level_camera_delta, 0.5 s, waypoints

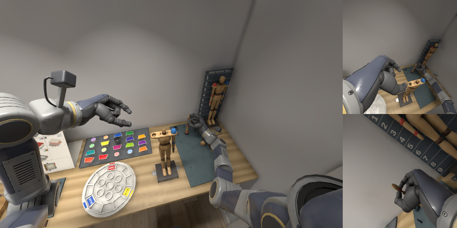R 96 580 574, -96 -12 27, 28 -7 96, 2, tips 18 34 106, 19 56 108, 7 45 64, -10 42 57, -22 41 52. L -135 286 290, 69 71 15, 21 0 -98, 23, tips 15 -20 124, 15 -74 126, 6 -43 74, -10 -40 66, -22 -39 59. Base. Camera 1529, 0 69 73, 100 0 0

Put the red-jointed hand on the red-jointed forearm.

R500506500500500500498t500502499i501496498m500500501r500500500l500500500 L500500500t500501500i500501500m500500500r500500500l500500500 B500500500
